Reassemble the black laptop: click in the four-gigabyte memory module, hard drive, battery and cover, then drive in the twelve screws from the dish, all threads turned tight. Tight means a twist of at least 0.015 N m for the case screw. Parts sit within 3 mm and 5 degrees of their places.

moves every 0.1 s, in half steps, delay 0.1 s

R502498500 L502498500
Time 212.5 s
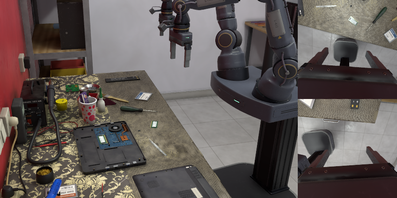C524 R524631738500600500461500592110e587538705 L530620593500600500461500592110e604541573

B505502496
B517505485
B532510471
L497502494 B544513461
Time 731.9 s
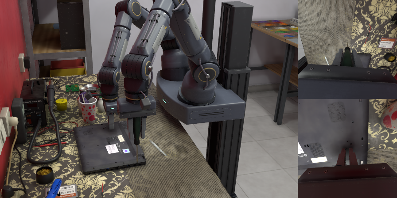C524 R459686574500600500475500597009e477573628 L489646485500600500403500477026e515548548

R503498504
hold
hold
hold
hold
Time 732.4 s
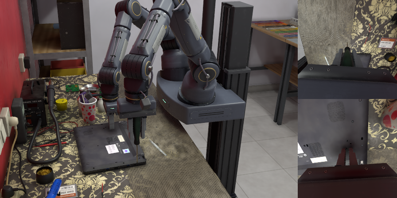C524 R459686574500600500475500597009e477573628 L489646485500600500403500477026e515548548

hold
hold
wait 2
R500484502500500500509
R500474502
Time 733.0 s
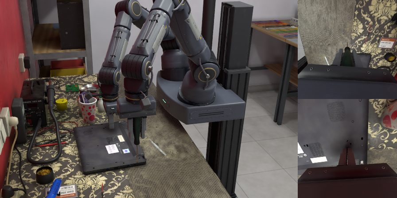C524 R459686574500600500475500597002e478572628 L489646485500600500403500477026e515548548

R502478502
hold
hold
hold
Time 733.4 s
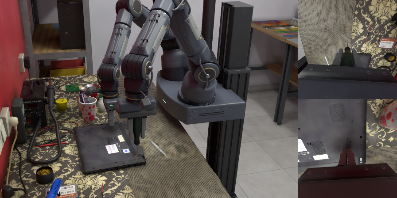C524 R459683574500600500475500597002e478571629 L489646485500600500403500477026e515548548

hold
R500498502498500500509
R500498502498500500509
R500498502500500500509
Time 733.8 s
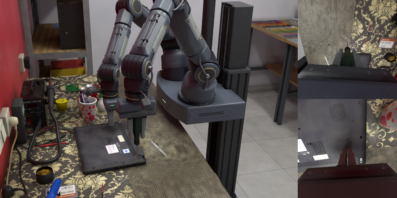C524 R459683574500600500475500597003e478571630 L489646485500600500403500477026e515548548

hold
R502500502500500500509
R502496500500498500500
R495476493502486500500
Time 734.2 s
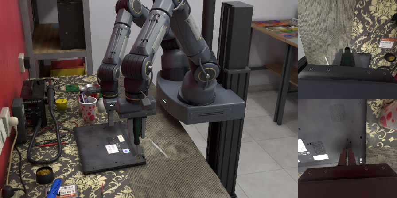C524 R459683574500600500475500597003e478571629 L489646485500600500403500477026e515548548

R489456484502470498500
R489466484506452497500
R492486489508438497500
R493498493507432495500
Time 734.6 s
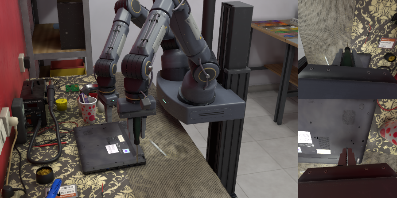C524 R457677571501600504445497583003e476573630 L489646485500600500403500477026e515548548

R493500493507430495500
R493500493508432497500
R492498491508430497500
R492498491505430495500
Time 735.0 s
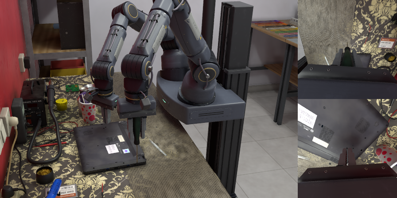C524 R455676569501599511411496545003e474578628 L489646485500600500403500477026e515548548

R493500493507430495500
R490498491508430497500
R492498489510432500500
R490500491513434508500
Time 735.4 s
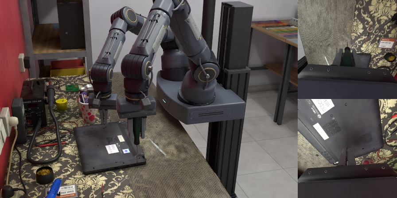C524 R453676567498599516400498500003e473582626 L489646485500600500403500477026e515548548

R489502492519436517500
R486500488522440525500
R486500488524442533500
R486498486524444537500e546504462
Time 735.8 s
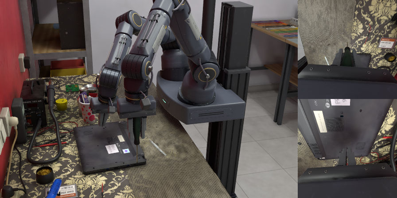C524 R450677564470592525415486449003e481585616 L489646485500600500403500477026e515548548

R488498486524446535500
R485498484524446535500
R487498482522446535500
R489498482522446537500
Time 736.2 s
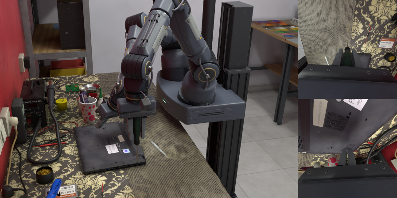C524 R447677560438576522447481417003e491585609 L489646485500600500403500477026e515548548

R489496482524444537500
R489496480524444535500
R490498477524446535500
R492502477522446535500e535514480
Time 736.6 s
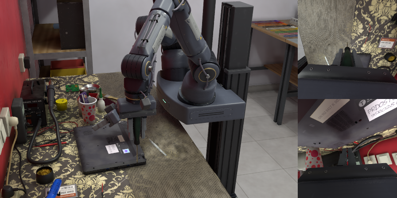C524 R444677556418556506485487402003e499585605 L489646485500600500403500477026e515548548

R496506478519450531500e533518480
R498522488513470518500
R499534496506488509500
R500530500
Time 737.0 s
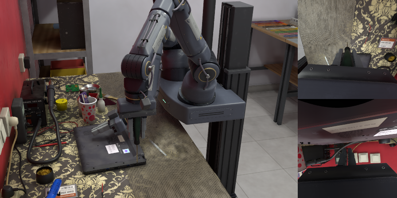C524 R443681552410540486515500401003e506591600 L489646485500600500403500477026e515548548

R502516502
hold
R501500504500500498500
hold
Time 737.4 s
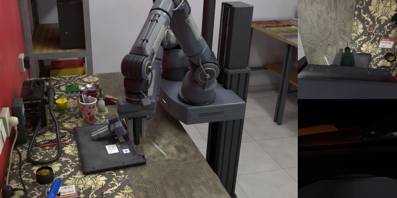C524 R443684552410540486515500401003e506593599 L489646485500600500403500477026e515548548

hold
R502500502500500500510
R502500502500500500505
hold
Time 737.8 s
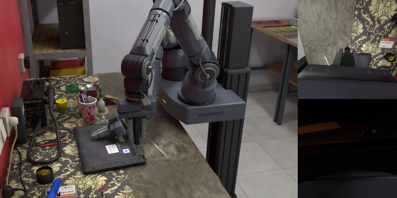C524 R443684552410541486515500401004e506593600 L489646485500600500403500477026e515548548

hold
hold
R500496502
hold
